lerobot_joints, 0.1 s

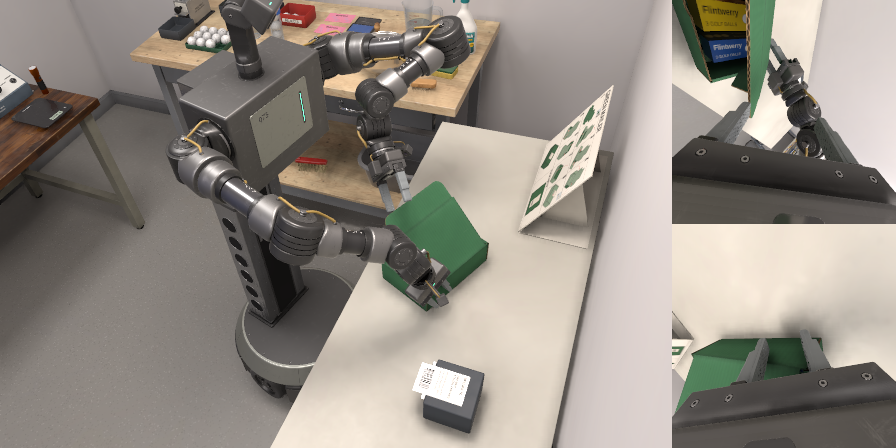R joints 91 11 -121 72 -35 10 -11, 644 -43 52, 17 39 -90, -16 -89 -42, 45. L joints 107 15 -103 137 -65 -49 97, 484 11 266, 65 -48 -58, 61 -12 78, 90. Torso joints 793. Base. Camera 1085 -848 1292, -48 50 -72, 79 61 -11
{"right_j1.pos": 90.5, "right_j2.pos": 11.3, "right_j3.pos": -120.7, "right_j4.pos": 72.0, "right_j5.pos": -35.0, "right_j6.pos": 9.8, "right_j7.pos": -10.9, "right_grip.pos": 41, "left_j1.pos": 107.3, "left_j2.pos": 15.3, "left_j3.pos": -103.2, "left_j4.pos": 137.5, "left_j5.pos": -65.3, "left_j6.pos": -49.0, "left_j7.pos": 97.2, "left_grip.pos": 82, "t1.pos": 792.9, "forward.pos": 0.0, "left.pos": 0.0, "turn_left.pos": 0.0}

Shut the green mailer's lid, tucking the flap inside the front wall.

{"right_j1.pos": 90.5, "right_j2.pos": 11.2, "right_j3.pos": -120.7, "right_j4.pos": 72.0, "right_j5.pos": -35.0, "right_j6.pos": 9.8, "right_j7.pos": -10.8, "right_grip.pos": 41, "left_j1.pos": 107.5, "left_j2.pos": 15.3, "left_j3.pos": -103.2, "left_j4.pos": 137.6, "left_j5.pos": -65.5, "left_j6.pos": -49.1, "left_j7.pos": 97.5, "left_grip.pos": 82, "t1.pos": 792.8, "forward.pos": 0.0, "left.pos": 0.0, "turn_left.pos": 0.0}
